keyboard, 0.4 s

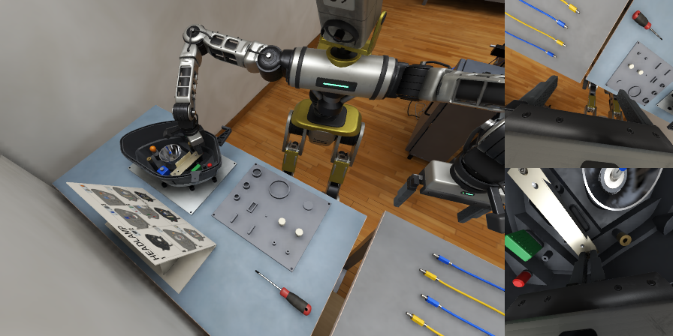R -272 745 614, 0 100 1, -51 -1 86, 8. L 339 470 206, 0 100 0, -95 0 32, 110. Base. Camera 836, -5 82 57, 100 7 0

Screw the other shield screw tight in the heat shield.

R> d1 r1 s3 e26 z15
